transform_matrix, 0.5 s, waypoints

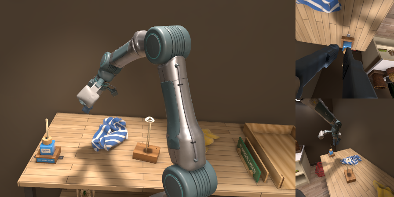R 478 384 265, 4 43 -90, -99 15 2, 16. Base. Camera -590 187 853, 90 -6 -44, -2 -100 8
matrix: -0.146 -0.988 0.045 0.478 -0.891 0.151 0.428 0.384 -0.430 0.023 -0.903 0.265; gripper: 0.016
base: 0.000 0.000 0.000

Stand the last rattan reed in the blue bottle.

matrix: 0.373 -0.911 -0.176 0.514 -0.832 -0.412 0.371 0.231 -0.411 0.009 -0.912 0.275
